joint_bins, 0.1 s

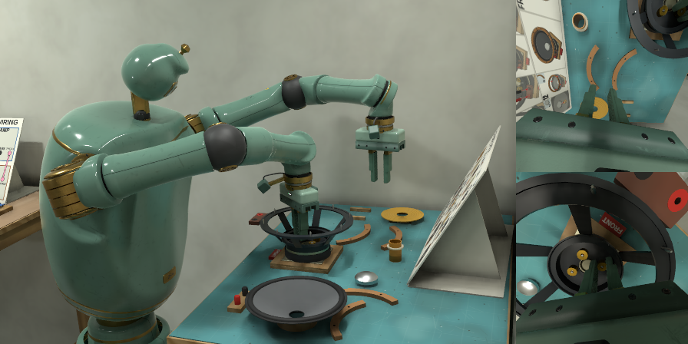R joints 121 -14 -108 76 -95 87 11, 457 136 57, 0 0 -100, -74 67 0, 16. L joints 128 38 -108 73 144 -112 -32, 622 284 165, 0 0 -100, -98 18 0, 22. Torso joints 190. Base. Camera 939 -1210 616, -38 88 -27, 92 38 -7

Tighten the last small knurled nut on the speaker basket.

127 127 128 127 127 130 172 0 128 128 128 128 128 128 128 52 128 128 128 128
